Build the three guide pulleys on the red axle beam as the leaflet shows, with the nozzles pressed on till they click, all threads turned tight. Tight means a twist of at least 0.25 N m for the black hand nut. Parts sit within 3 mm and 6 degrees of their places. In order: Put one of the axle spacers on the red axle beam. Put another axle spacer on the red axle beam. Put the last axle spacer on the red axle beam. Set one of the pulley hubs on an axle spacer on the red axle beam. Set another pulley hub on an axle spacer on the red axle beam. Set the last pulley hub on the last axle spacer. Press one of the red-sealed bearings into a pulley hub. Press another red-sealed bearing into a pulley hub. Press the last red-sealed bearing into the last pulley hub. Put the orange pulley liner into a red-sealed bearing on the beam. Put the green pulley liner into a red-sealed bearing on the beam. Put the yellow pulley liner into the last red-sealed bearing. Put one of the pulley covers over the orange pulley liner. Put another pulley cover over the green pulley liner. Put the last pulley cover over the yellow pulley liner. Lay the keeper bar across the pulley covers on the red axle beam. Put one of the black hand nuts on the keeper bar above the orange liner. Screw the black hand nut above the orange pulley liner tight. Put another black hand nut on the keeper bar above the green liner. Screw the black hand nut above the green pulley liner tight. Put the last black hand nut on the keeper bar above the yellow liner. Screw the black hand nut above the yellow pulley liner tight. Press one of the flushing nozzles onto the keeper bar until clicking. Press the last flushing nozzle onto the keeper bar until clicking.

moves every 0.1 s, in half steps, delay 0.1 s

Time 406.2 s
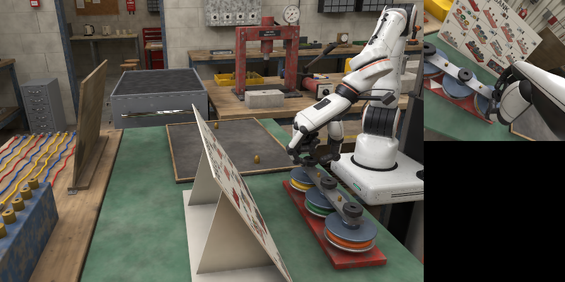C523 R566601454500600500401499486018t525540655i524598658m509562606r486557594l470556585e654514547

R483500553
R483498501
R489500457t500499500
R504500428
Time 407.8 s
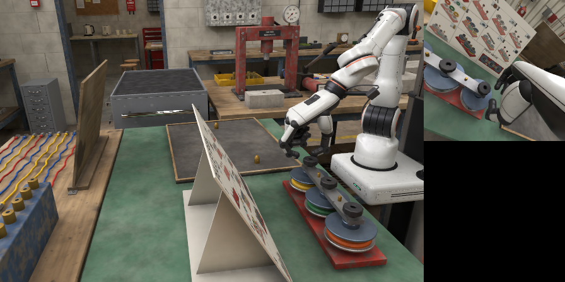C523 R564601464500600499401500486017t524540655i524594656m509562606r486557594l470556585e658514553

R493500452
R501500430
R514498423
R518498445
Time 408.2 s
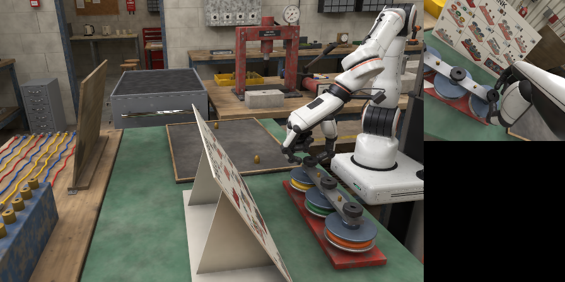C523 R564601453500600500401500486022t521534656i524594656m509562606r486557594l470556585e654514547

R518500487t502505499
R514498539t501501499
R502498573
R488498580t500499500
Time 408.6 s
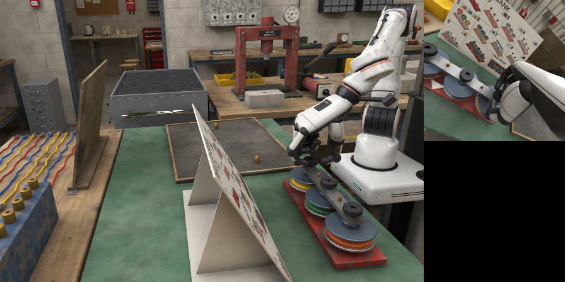C523 R566601453499600500401499486018t525540654i524598658m509562606r486557594l470556585e653514546

R483500566
R482500518i500497499
R485500471i500499500
R498500433
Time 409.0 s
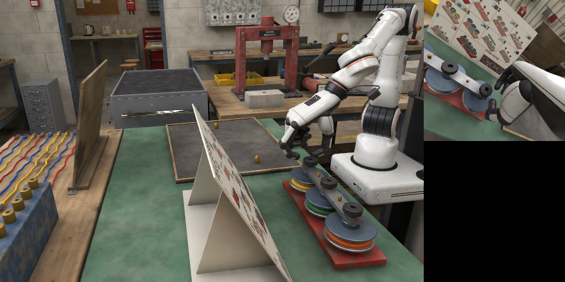C523 R563602461500600499401500486017t525539655i524594656m509562605r486557594l470556585e658514552

R512498422
R519498441t504506499
R520500481t502506499
R514498531t500501500
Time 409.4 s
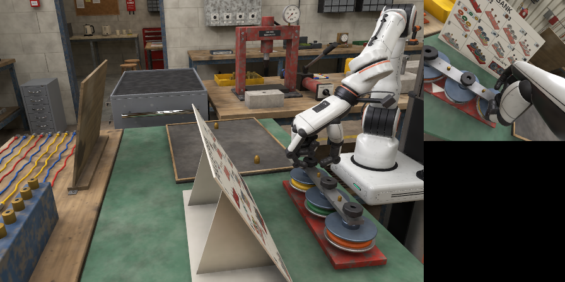C523 R566602448500600500401500487017t524539655i524594657m509562605r486557594l470556585e652515543

R504498568
R490498578
R483502568i500495498
R480500526i500496498
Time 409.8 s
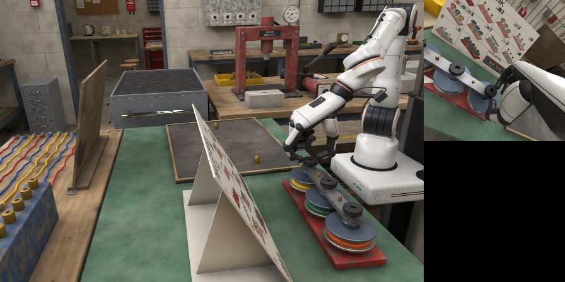C523 R565602461500600499401500486017t524540655i524595657m509562606r486557594l470556585e657514551

R485498479i500499500
R497500439
R510498422
R518498437
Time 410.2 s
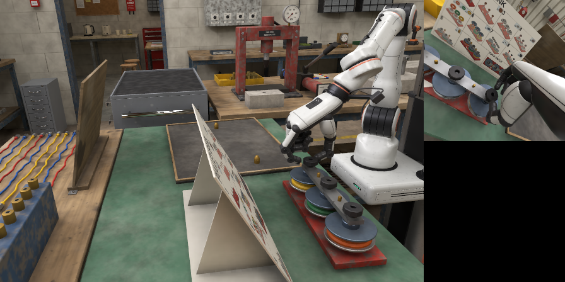C523 R564602454501600500401500486023t521534656i524594657m509562605r486557594l470556585e654514548

R521500471t503506498
R516500523t501502499
R505498564
R490498580t500499500
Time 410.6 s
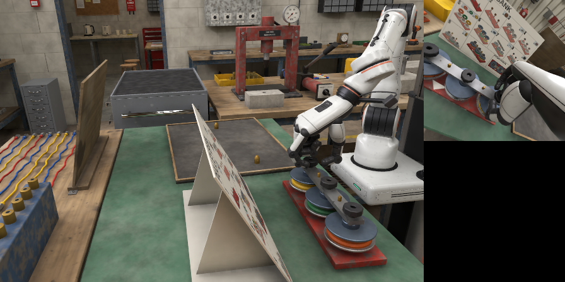C523 R567602452500600500401500486017t525540654i524596658m509562606r486557594l470556585e653514545

R483500574
R482498532i500496498
R483498485i500499499
R494500442
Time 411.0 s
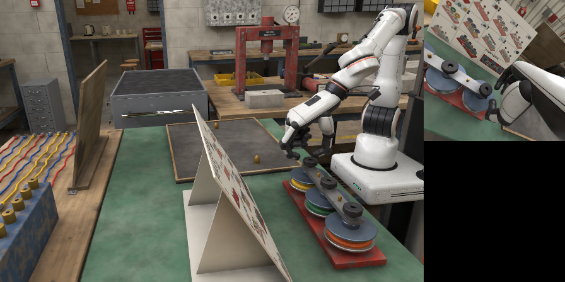C523 R563602462500600499401500486017t524539654i524594656m509562605r486557594l470556585e658514552

R507500423
R517498434t503505500
R521500464t503507499
R516498517t501502500
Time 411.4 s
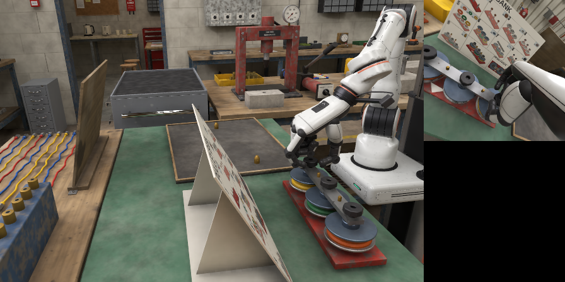C523 R565602448500600500401500486017t524539655i524594656m509562605r486557594l470556585e652515543

R508498560t499500500
R494498579t499499500
R485500575
R481500538
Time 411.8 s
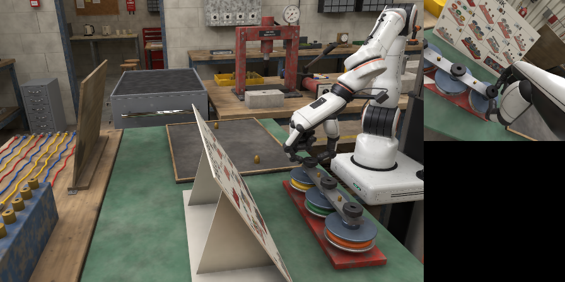C523 R565602460500600500401500486018t524539655i524596657m509562606r486557594l470556585e656514550

R483498493
R494500448
R505498423
R516498430
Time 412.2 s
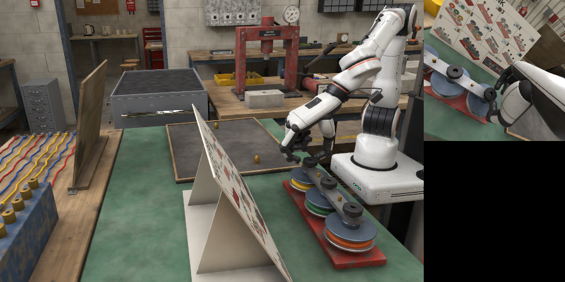C523 R563602456501600500401500486022t520534655i524594656m509562605r486557594l470556585e655514548

R519500455t504507499
R518500509
R509498555t500501500
R494498579t500499500
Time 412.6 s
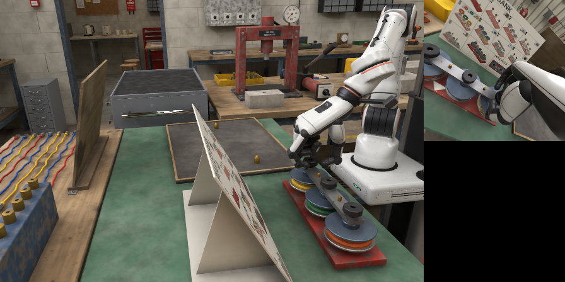C523 R567602451500600500401500486016t525540655i524595657m509562605r486557594l470556585e652515544

R486500579
R483500545
R483498501
R490500454
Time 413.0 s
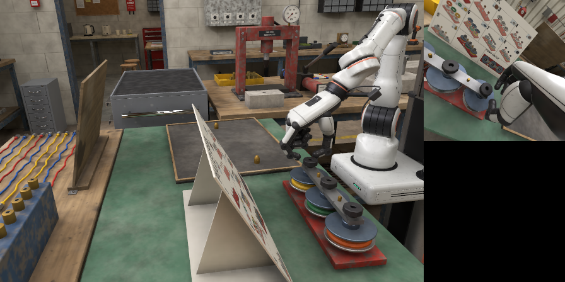C523 R564602462500600499401500486017t524539655i524594656m509562605r486557594l470556585e658514552

R503498424
R516500428
R520500452t504507498
R518500503
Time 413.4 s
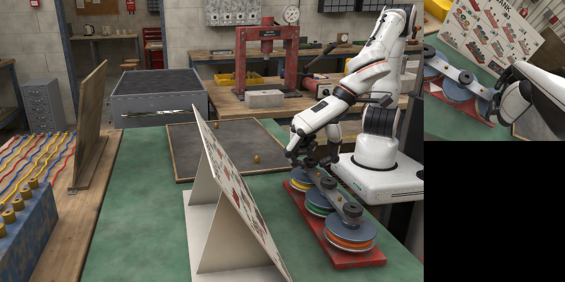C523 R565602449500600500401500486018t524538655i524594656m509562605r486557594l470556585e652515544

R512498547t500501500
R497496576
R487498582i500497499
R482500555i500494498
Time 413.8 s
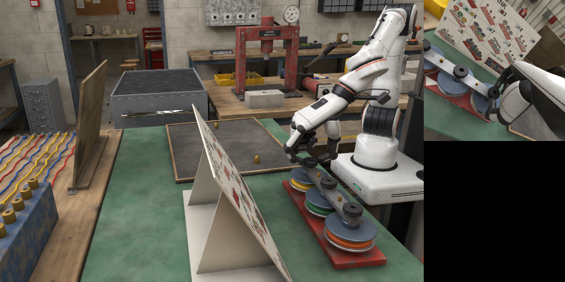C523 R566602458500600500401500486018t525540655i524597657m509562606r486557594l470556585e655514549

R481498509
R489500459i500499500
R502500428t499496500i499504500
R514498427t501496499i499505500
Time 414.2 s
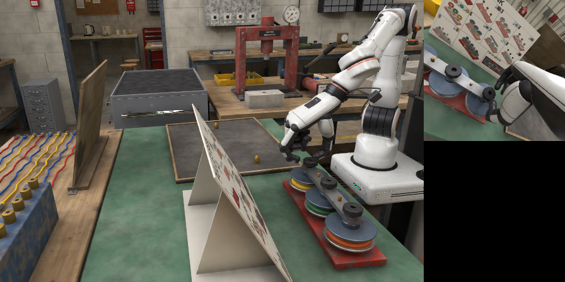C523 R563602457501600500401501486021t520536655i524594656m509562605r486557594l470556585e655514549

R521498441t506500499
R519500485t502500499
R513498527500498500500
R498496545498484499500t499501500
